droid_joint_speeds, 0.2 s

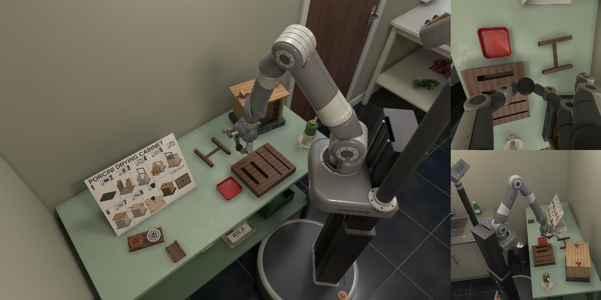R joints 10 32 -21 134 71 15 -50, 441 -205 186, 20 -7 -98, 57 -81 18, 26, tips 0 -26 175, 30 106 172, 0 23 177, -30 96 176. Torso joints 981. Base. Camera 372 781 1357, 9 -63 -77, -99 -12 -1

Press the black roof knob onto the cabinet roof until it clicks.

[0.76, -0.30, 0.07, 0.19, 0.53, 0.31, -0.83, 0.92, 0.000, 0.000, 0.000, 0.000, 0.000, 0.000, 0.000, 0.000, 0.000, 0.000, 0.000, 0.000, 0.001, 0.000, 0.000, 0.00]
